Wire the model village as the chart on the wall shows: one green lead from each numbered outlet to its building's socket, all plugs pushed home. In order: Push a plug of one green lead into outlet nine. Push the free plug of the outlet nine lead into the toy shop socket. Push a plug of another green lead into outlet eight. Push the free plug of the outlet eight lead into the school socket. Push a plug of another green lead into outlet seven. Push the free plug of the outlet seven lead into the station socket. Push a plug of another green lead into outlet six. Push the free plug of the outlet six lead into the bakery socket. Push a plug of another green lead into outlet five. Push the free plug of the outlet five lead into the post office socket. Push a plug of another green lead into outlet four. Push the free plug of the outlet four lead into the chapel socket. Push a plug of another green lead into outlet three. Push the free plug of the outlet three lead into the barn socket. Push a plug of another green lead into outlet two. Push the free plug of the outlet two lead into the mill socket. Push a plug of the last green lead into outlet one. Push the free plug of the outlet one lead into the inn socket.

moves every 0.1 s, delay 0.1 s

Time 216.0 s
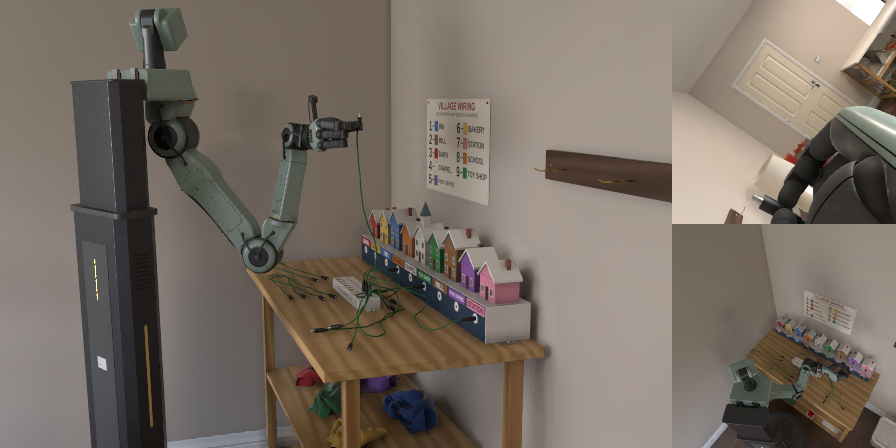C510 R512512708591490461460499408000t523544628i525566631m508554576r486552567e448604763

R500462500495501494500t502509496i502489493m500500499r500500499
R500465500496501494500t502507497i502490494
R500467500496501494500i502491494
R500469500497500495500t502507497
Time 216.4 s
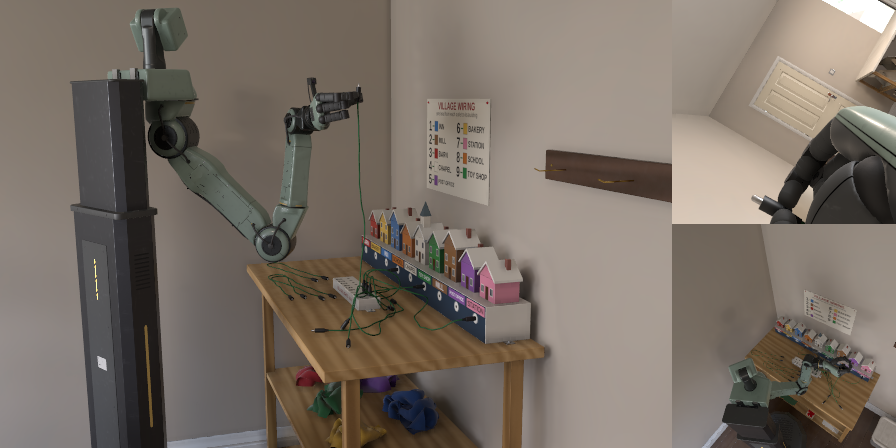C510 R512495708589479460459496409000t523543628i525566631m508554575r486552567e456596761

R500472500497500496500m500500501
R500473500498501496500
R500473501498501496500
R500474501498500496500
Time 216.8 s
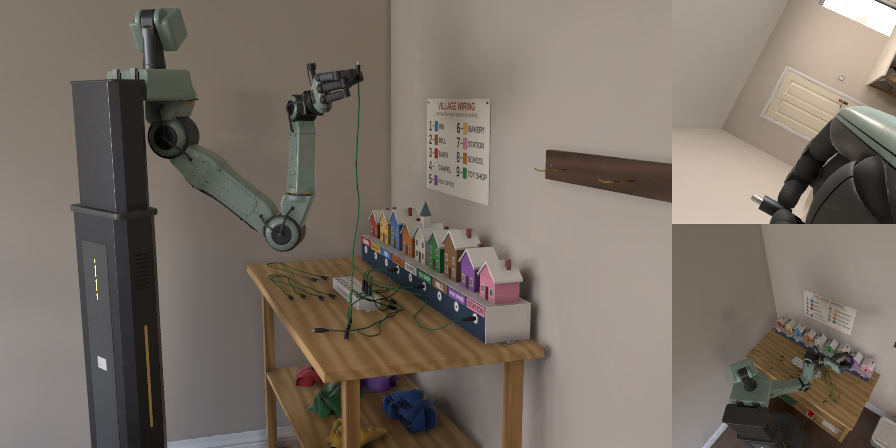C510 R512482708588473460458496409000t523543628i525566631m508554576r486552567e463588760

R500474500499500496500
R500471500499500496500
R500467500499500495500
R500461500499500495500
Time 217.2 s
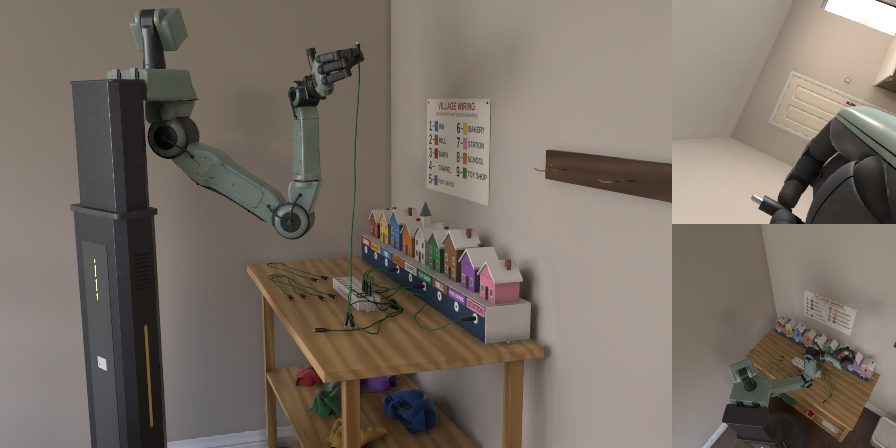C510 R512469708586467461457497410000t523543628i525566631m508554576r486552567e470579759

R500453501499500495500
R500450501499500494500
R500451500499500495500
R499461500499500496500t501509496i502489493r500500501
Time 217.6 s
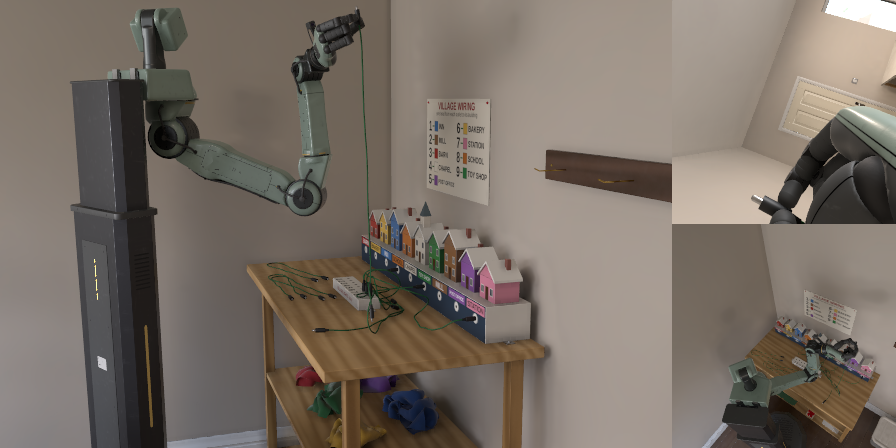C510 R513448708583460461457499410000t523543628i525566631m508554576r486552567e479561757

R499476500t502511495i503487492
R500489501t502513494i503485491
Rt501509496i502489493m500500499r500500499
Rt501507497i502491494
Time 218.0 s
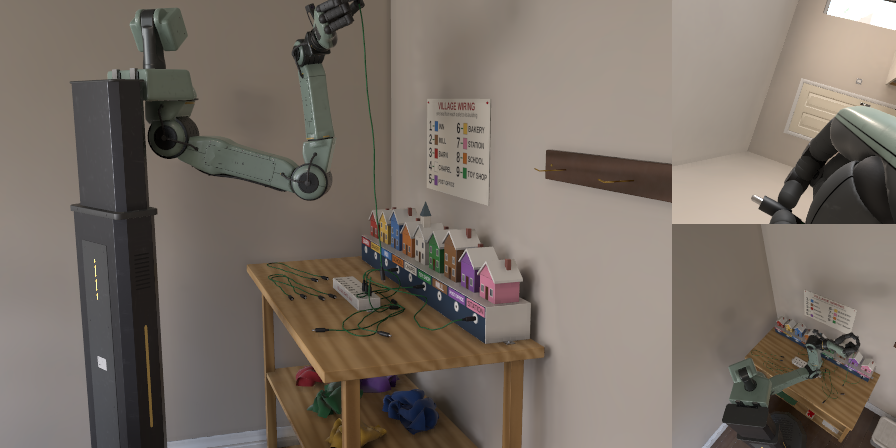C510 R513441708582458461457499410000t523542628i525566631m508554576r486552567e481555757

R499500500
hold
hold
hold
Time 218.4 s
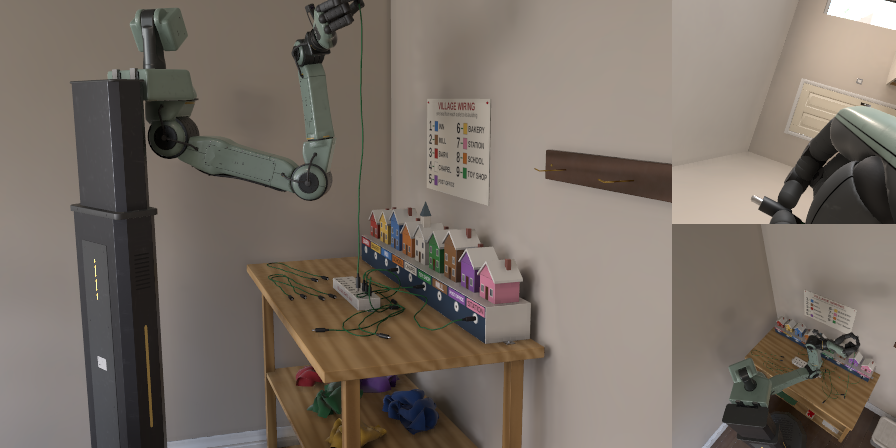C510 R512441708582458461457499410000t523542628i525566631m508554575r486552566e481555757

R500500500
R500500501
R500500503500499499500
R499500508500498499500
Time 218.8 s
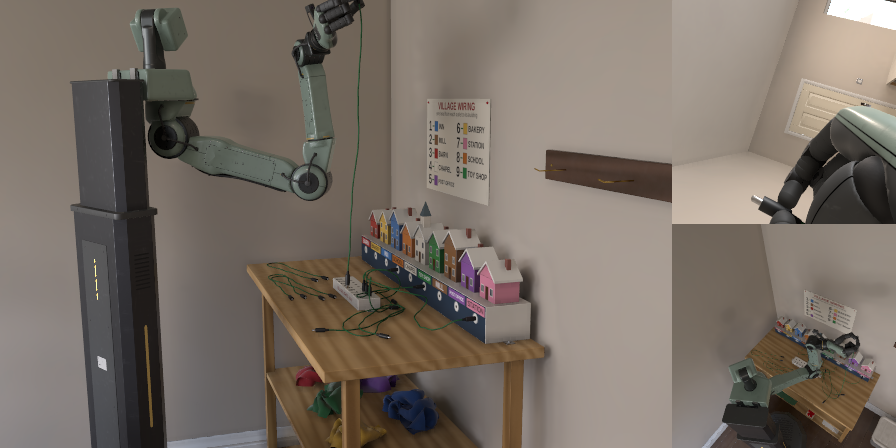C510 R513441709582458462458500409000t523542628i525566631m508554575r486552566e481555757

R499500515500497498500
R499500521500496498500
R499500526500494497500
R498500529499493497500
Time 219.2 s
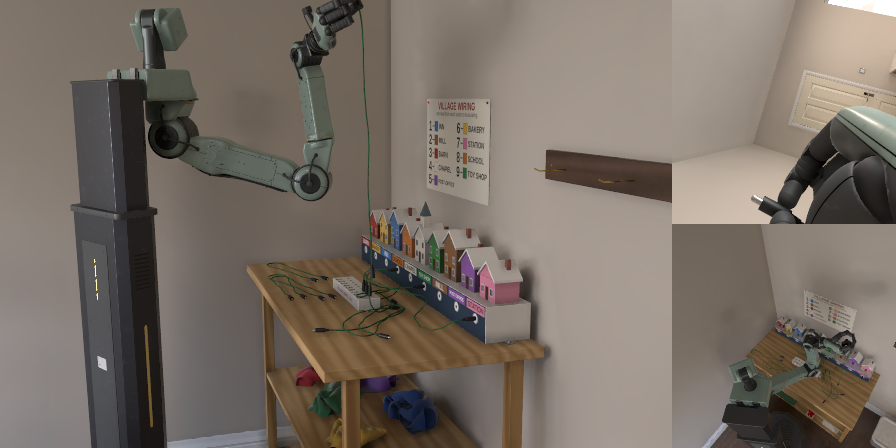C510 R512441717583455467464501407000t523542629i525566631m508554575r486552566e481556764

R498500532499493497500
R498500536500492497500
R498500542500490496500
R498500548500489496500
